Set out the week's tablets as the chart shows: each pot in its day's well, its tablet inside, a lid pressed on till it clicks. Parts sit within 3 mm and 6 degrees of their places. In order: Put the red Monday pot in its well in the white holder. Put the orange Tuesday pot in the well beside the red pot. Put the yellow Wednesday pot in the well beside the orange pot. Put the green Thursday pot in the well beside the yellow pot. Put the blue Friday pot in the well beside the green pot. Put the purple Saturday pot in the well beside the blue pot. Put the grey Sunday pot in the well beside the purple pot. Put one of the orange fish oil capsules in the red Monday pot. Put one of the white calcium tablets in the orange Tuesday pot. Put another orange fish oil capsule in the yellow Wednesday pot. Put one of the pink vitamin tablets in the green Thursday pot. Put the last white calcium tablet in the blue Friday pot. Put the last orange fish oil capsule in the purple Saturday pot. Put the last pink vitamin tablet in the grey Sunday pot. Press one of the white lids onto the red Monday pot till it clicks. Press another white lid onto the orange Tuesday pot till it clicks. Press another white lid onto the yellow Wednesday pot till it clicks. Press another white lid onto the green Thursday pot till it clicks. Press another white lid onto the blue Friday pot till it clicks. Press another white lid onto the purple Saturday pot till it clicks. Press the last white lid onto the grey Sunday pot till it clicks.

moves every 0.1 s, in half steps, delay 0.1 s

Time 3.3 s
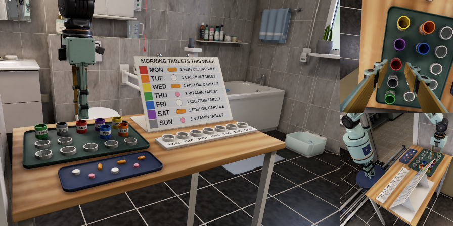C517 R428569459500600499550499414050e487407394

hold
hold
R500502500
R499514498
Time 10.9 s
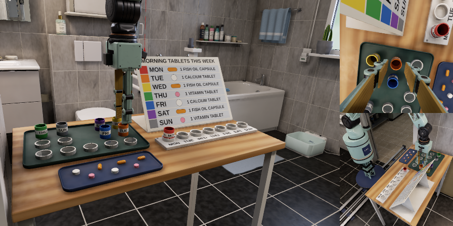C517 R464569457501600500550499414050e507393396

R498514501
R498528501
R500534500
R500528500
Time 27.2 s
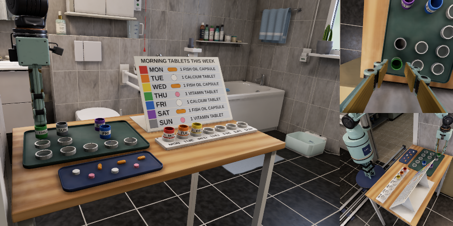C517 R399569444500600500550500414050e471414383

R502526499
R502534499
R500530500
R498520501
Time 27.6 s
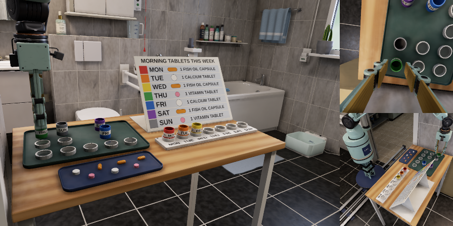C517 R399574444500600500550499414050e470418384

R500512500
R500506500
R500504500
hold
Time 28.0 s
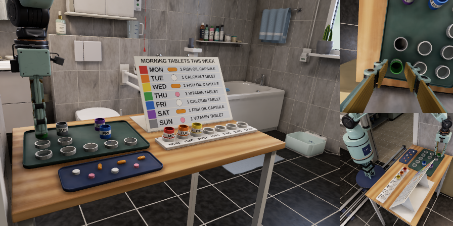C517 R399577444500600500550500414050e469419384

R502500499500500500476
hold
R500500500
hold
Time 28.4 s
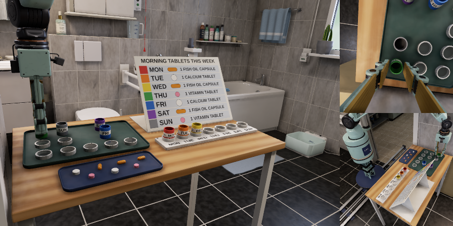C517 R399577444500600500550500414034e470418384

hold
hold
R500490500
R500470500
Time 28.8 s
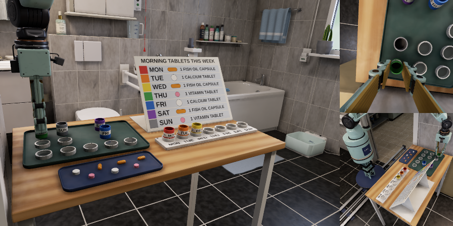C517 R399576444500600500550500414034e470418384

R515446503
R539430507
R568434514500500500500
R592452517
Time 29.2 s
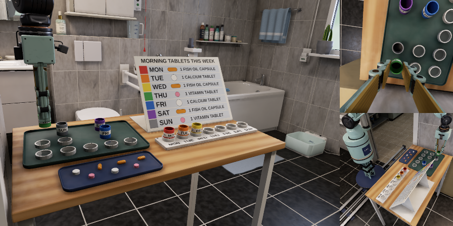C517 R406564445499600501550501414034e477406382

R607476520
R613488521
R613494521
R616498521
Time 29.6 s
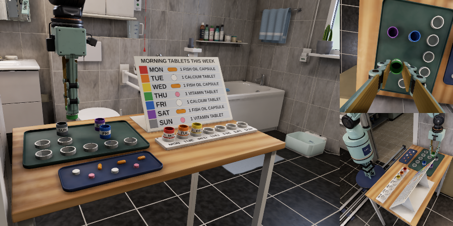C517 R430560449498600501550502414034e491395385

R614500522
R613500521
R613500521
R613500521
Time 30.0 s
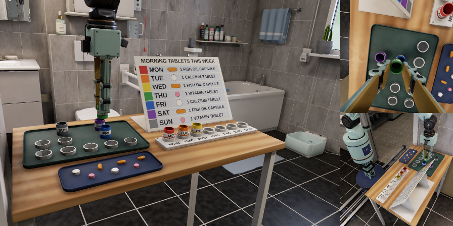C517 R454560453498600500550501414034e504389389

R613500521
R613498521
R612500522
R613502521
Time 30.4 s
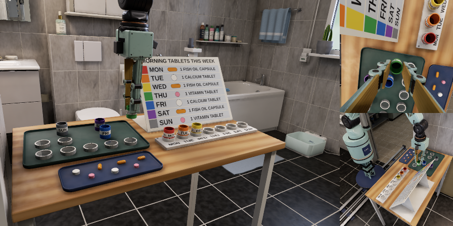C517 R478560458498600500550501414034e518384394

R613500521
R614500522
R613500521
R613500521
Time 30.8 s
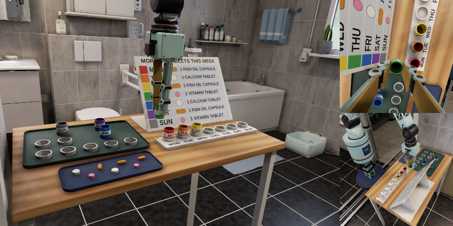C517 R502560462498600500550501414034e532381398

R613500521
R613500521
R613504521
R610510521
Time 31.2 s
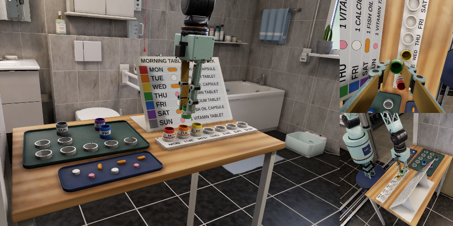C517 R526560466498600500550501414034e547379401

R596524519
R571538514
R543544508
R518540503
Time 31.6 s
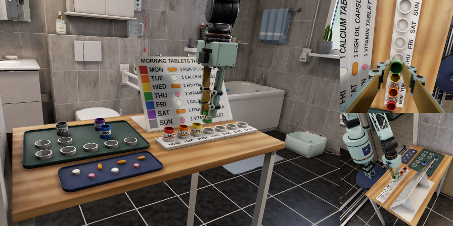C517 R542567470499600500550500414034e556383407

R503526500
hold
hold
R498500501
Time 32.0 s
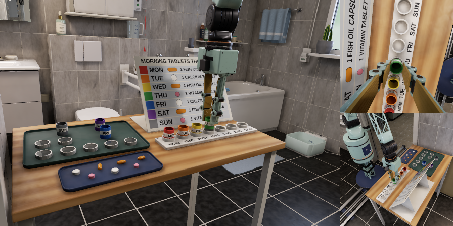C517 R542570470500600500550500414034e555385409

hold
hold
R500508500
R499516498
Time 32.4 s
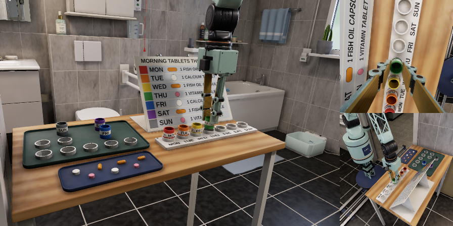C517 R542571470500600500550500414034e555385409

R499522498
R500520500
R500514500
R500508500
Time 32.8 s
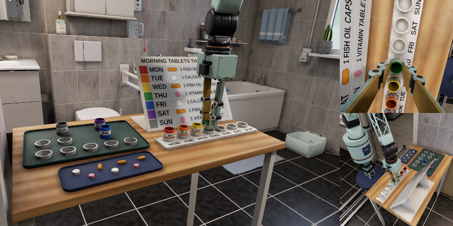C517 R542575470500600500550500414034e554388412

hold
hold
R500500500
hold
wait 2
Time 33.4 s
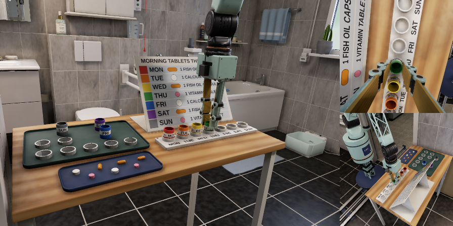C517 R542575469500600500550500414034e554388412

R500500500500500500516
hold
hold
hold
hold
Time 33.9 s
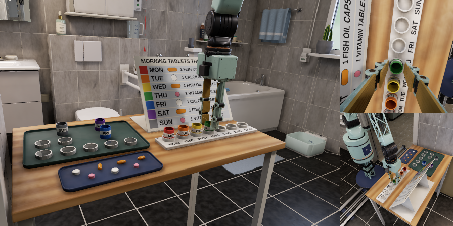C517 R542575469500600500550500414050e554388412

hold
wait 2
R498480501
R493460501
R461452491
